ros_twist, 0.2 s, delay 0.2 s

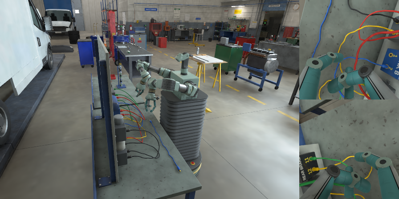R 447 -172 235, 31 -29 -90, -66 62 -43, 31, tips 0 28 103, 19 10 146, -18 10 146. L 429 192 237, 26 33 -91, 56 71 42, 31, tips 0 -28 103, 19 -10 146, -18 -10 146. Base. Camera 829 1521 973, -27 -87 -42, -96 29 1

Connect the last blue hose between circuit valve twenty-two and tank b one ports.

right_twist: {linear: {x: 0.000, y: -0.001, z: 0.000}, angular: {x: 0.00, y: 0.00, z: 0.00}}
right_gripper: {position: 0.031}
right_thumb: {thumb_x: 0.000, thumb_y: 0.000, thumb_z: 0.000}
right_index: {index_x: 0.000, index_y: 0.000, index_z: 0.000}
right_middle: {middle_x: 0.000, middle_y: 0.000, middle_z: 0.000}
left_twist: {linear: {x: 0.000, y: 0.000, z: -0.002}, angular: {x: -0.02, y: 0.01, z: 0.00}}
left_gripper: {position: 0.031}
left_thumb: {thumb_x: 0.000, thumb_y: 0.000, thumb_z: 0.000}
left_index: {index_x: 0.000, index_y: 0.000, index_z: 0.000}
left_middle: {middle_x: 0.000, middle_y: 0.000, middle_z: 0.000}
cmd_vel: {linear: {x: 0.000, y: 0.137}, angular: {z: 0.00}}
